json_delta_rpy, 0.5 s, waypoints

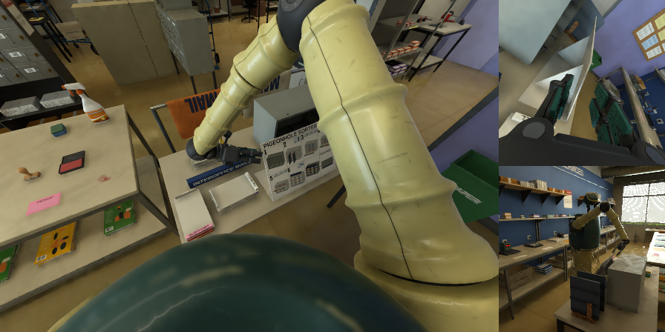R 604 54 232, 34 -85 -41, -69 -52 50, 40. Base. Head 8 51. Camera 125 11 765, 62 8 -78, 14 -99 0

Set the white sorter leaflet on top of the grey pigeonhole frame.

{"arm": {"position": {"x": 30.3, "y": -73.7, "z": -34.8}, "rotation": {"roll": 0.0, "pitch": 0.0, "yaw": -0.5}, "grip": 0.22}, "head": {"pan": 0.1, "tilt": 0.0}}
